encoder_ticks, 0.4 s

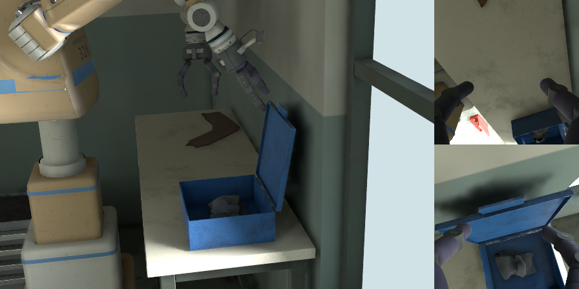R joints 127 33 -125 108 -62 -9 -90, 514 -284 319, 54 -8 -84, -28 -96 -9, 84, tips 0 -51 146, 0 50 147. L joints 104 28 -106 95 -70 14 -41, 417 182 221, 0 -17 -99, 94 -33 6, 80, tips 0 48 146, 0 -48 147. Torso joints 566. Base. Camera 223 -1614 700, 13 93 -34, 99 -15 -4
3489,2420,629,3281,1343,1947,1021,84,0,-51,146,0,50,147,3228,2367,844,3133,1251,2208,1581,80,0,48,146,0,-48,147,566,0,0,2048

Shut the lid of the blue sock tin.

3479,2478,643,3252,1420,1900,738,84,0,-51,146,0,50,147,3229,2367,845,3135,1250,2208,1582,80,0,48,146,0,-48,147,566,0,0,2048
